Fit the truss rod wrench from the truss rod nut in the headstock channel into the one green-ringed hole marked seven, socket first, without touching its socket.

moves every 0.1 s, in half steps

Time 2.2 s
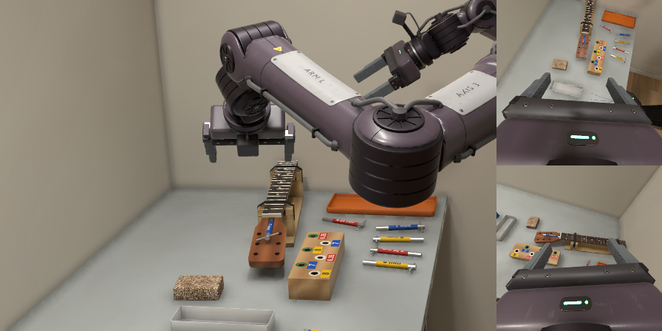C516 R554587681416552516504476597110e675589660 L496588571499568573600505497110e537557460

R502498498500500500460 L502498498
R495502495503498496460
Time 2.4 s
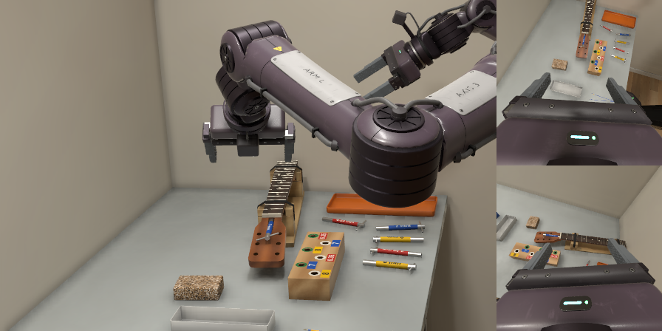C516 R554587681417553516503476597110e675589660 L496588571499568573600505497110e537557460

R482508488510494490460
R468516479516490483500
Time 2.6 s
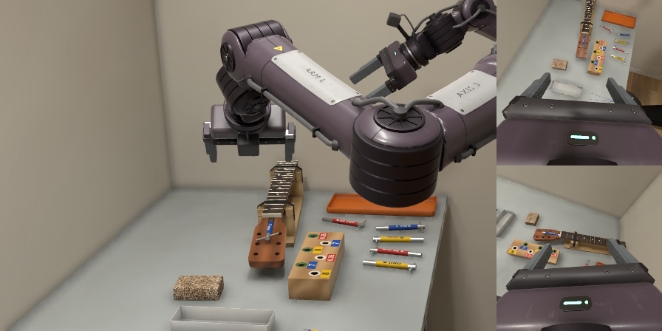C516 R551588680419556516499471596102e673586664 L496588571499568573600505497110e536557460

R456524475519488477500
R464524478517488479460
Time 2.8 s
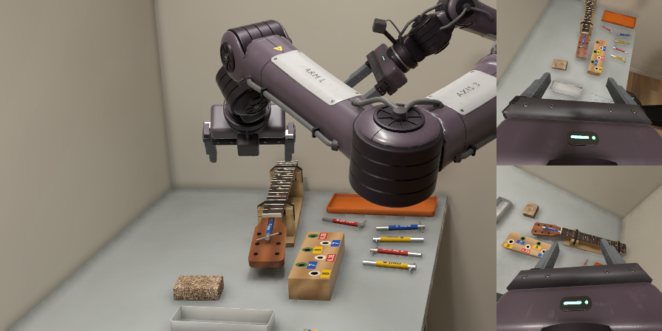C516 R545591677423562517492465593073e669577672 L496588572499568573600505497110e536557460

R479516485511492486460
R490510488508494491464
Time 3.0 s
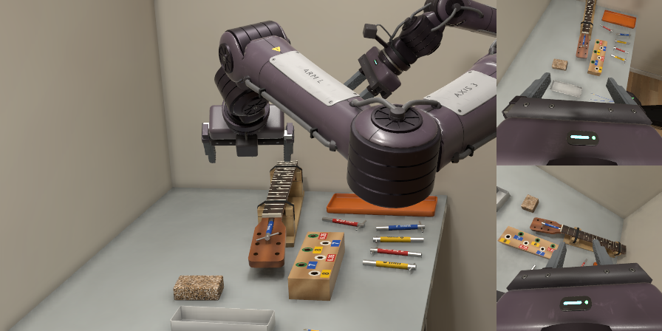C516 R543593676426565517488462592044e666569677 L495588572500568573600504497110e536557460

R492508488506494493500
R490508488506494493500
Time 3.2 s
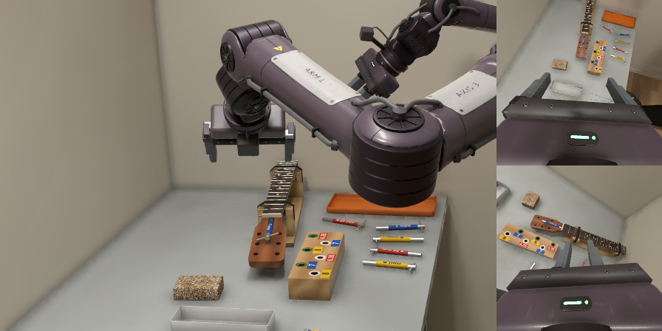C516 R542594675427567517485460591030e664564680 L496587571499568573600505497110e537557460

R484508487506494493500e474438525
R488510491506496493500e472450519
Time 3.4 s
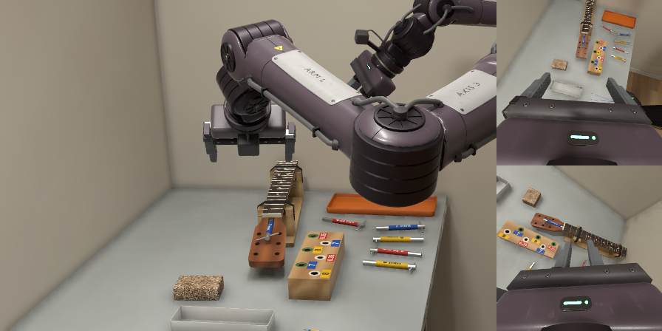C516 R540595673429568517482459589030e662557683 L496587571499568573600505497110e537557460

R488514500508496491500e462524508
R485522493509492486500e435592499
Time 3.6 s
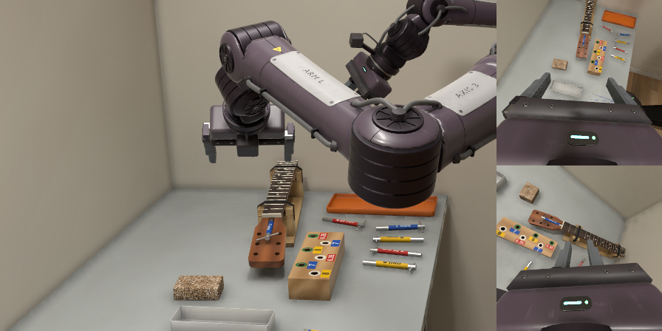C516 R538597673431570518479457588030e658557684 L496588571499568573600504497110e536557460

R478526479510486484500
R468530475512484480500e407562497
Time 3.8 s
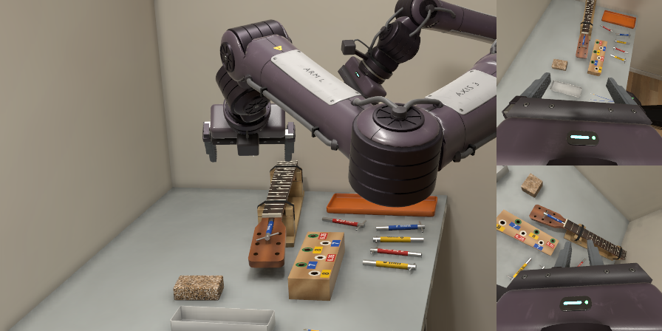C516 R535601671435574517471455584030e650567683 L496587572499568573600505497110e537557460

R463540474515482477500e398538497
R457542473517480475500e396518497
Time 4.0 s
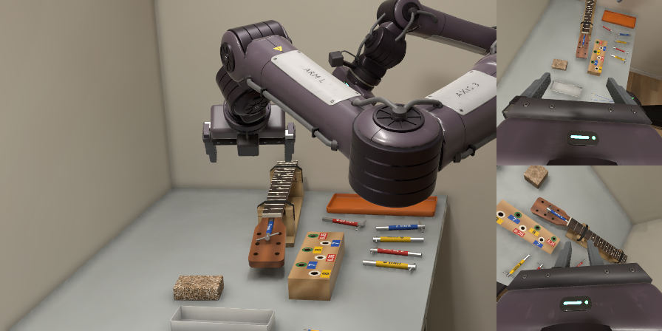C516 R531605669441579517461453579030e639571683 L496588572499568573600505497110e537557460

R457544473515480475500e401504494
R461546471514478474500e408494491
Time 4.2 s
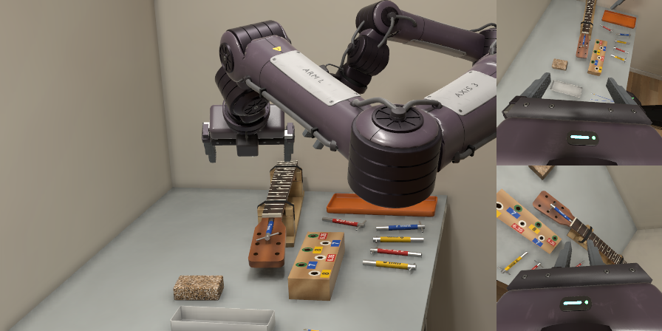C516 R525611666448584518450453573030e629572683 L495588571499568573600505497110e537557460

R463548474514478474500e411488488
R464548476514478474500e413482484
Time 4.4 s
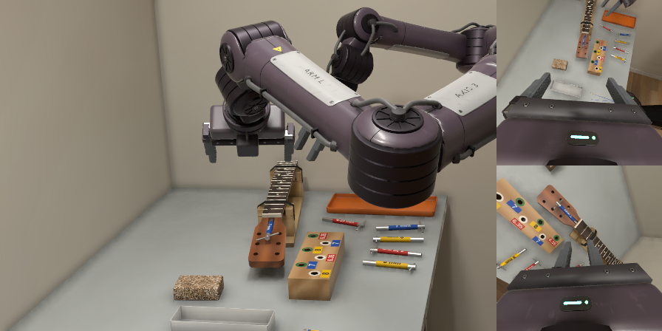C516 R521616663455588518439455566030e619570682 L496588571499568573600505497110e537557460

R464546476512476474500e416476481
R466546477510476473500e417476475
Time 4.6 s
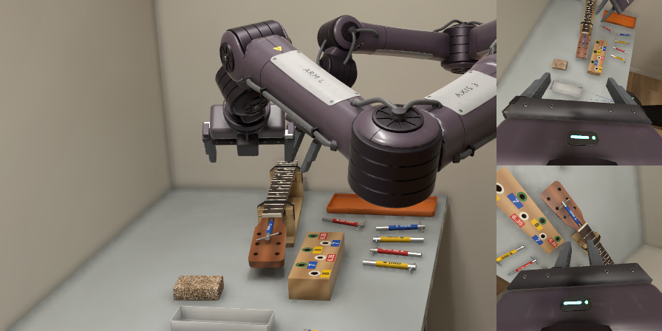C516 R517622661463591518429460558030e610568680 L496588571499568573600505497110e537557460

R468546477508476473500e420474471
R468544477507476475500e421472465
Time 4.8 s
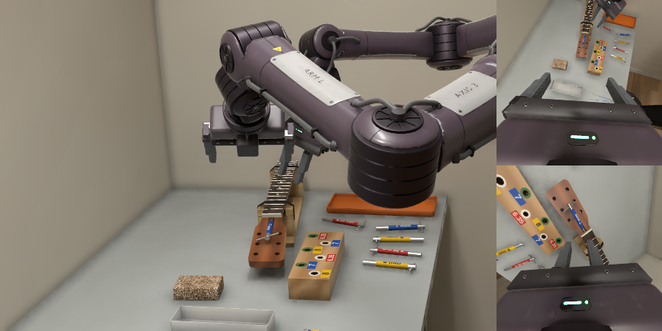C516 R513627658471594518420466550030e602565677 L496588571499568573600505497110e537557460

R470542477505474475500e426468462
R472542478503474474500e424466454
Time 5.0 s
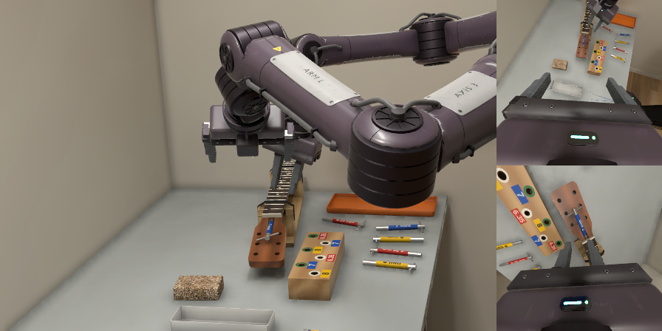C516 R509632656479596517412474540030e594561673 L496588571499568573600505497110e537557460

R473538482503474474500e425466446
R475536483503474474500e424470433
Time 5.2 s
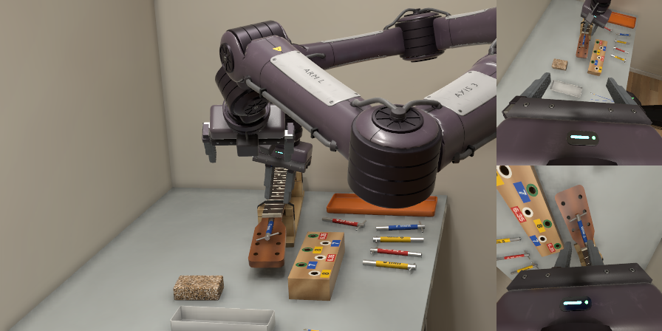C516 R506636654487598516407483531030e586558667 L496588571499568573600505497110e537557460

R477534483501474476500e424476423
R480528486501476478500e437482420
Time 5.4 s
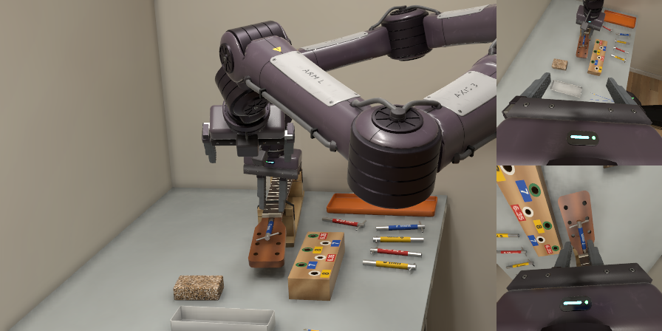C516 R503640652495599516403492522030e578555659 L496588571499568573600504497110e537557460

R486518489499482484500e448486426
R493510493500488490500e461494441
